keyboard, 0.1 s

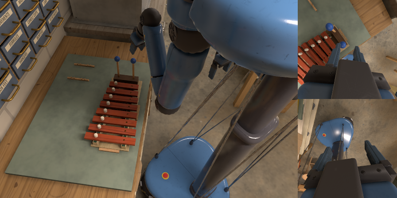R 396 803 814, 0 100 0, 83 0 56, 94. L -28 669 815, -25 92 32, 79 0 61, 39. Base. Camera 930, 3 79 61, 100 -4 0

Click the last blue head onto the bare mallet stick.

L> d19 r6 s2 i2 j2 z14
